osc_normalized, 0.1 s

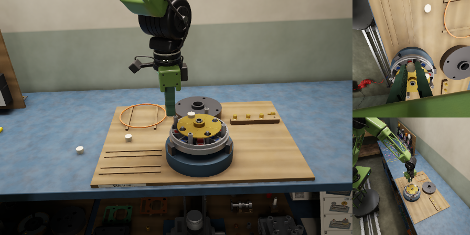R 776 -51 145, 0 0 -100, 78 62 0, 20. Base. Camera 218 -441 538, 71 48 -51, 54 -84 -4

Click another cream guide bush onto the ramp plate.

[-0.006, -0.065, -0.022, 0.000, 0.000, 0.000, 1.00, 0.000, 0.000, 0.000]
